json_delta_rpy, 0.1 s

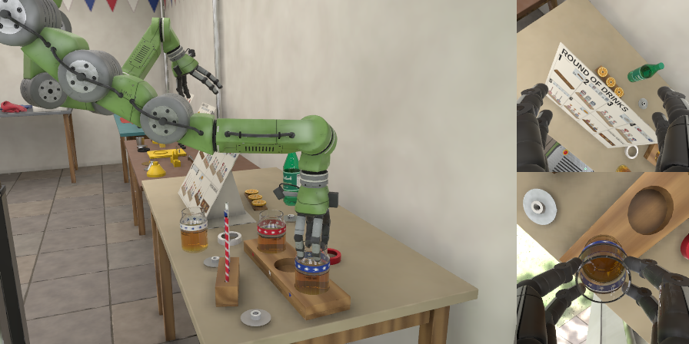R 627 -386 124, 0 0 -100, 63 78 0, 48, tips 19 -31 146, 18 33 146, -18 32 146, -18 -32 146. L 551 381 415, 51 13 -85, 63 -73 26, 126, tips 18 74 147, 18 -74 147, -18 -74 147, -18 74 147. Base. Camera 217 -1219 543, 31 92 -25, 94 -33 -1

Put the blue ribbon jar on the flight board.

{"right": {"grip": 0.32, "thumb": {"thumb_x": -0.1, "thumb_y": -9.1, "thumb_z": 2.0}, "index": {"index_x": -1.0, "index_y": 13.0, "index_z": 2.0}, "middle": {"middle_x": -1.0, "middle_y": 13.0, "middle_z": 2.0}, "ring": {"ring_x": -1.0, "ring_y": -12.1, "ring_z": 2.0}}}
